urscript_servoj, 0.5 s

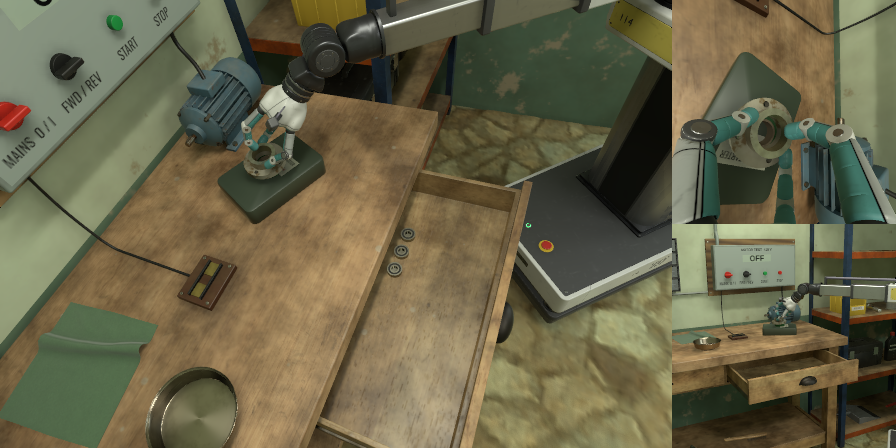R joints 7 165 165 0 -45 60, 987 -114 269, 70 -8 -71, 25 -90 35, 41, tips 0 -41 146, 8 4 139, -30 20 147. Torso joints 684. Camera 986 578 882, -10 -58 -81, -92 37 -15
servoj([0.1217, 0.165, 0.165, 0.0015, -0.7897, 1.0497])
rq_move(181)
set_thumb([0.000, -0.041, 0.146])
set_index([0.008, 0.004, 0.139])
set_middle([-0.030, 0.020, 0.147])
set_torso([0.684])

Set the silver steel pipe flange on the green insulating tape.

servoj([0.1204, 0.163, 0.163, -0.0033, -0.7723, 1.0516])
rq_move(208)
set_thumb([0.000, -0.021, 0.141])
set_middle([-0.012, -0.003, 0.137])
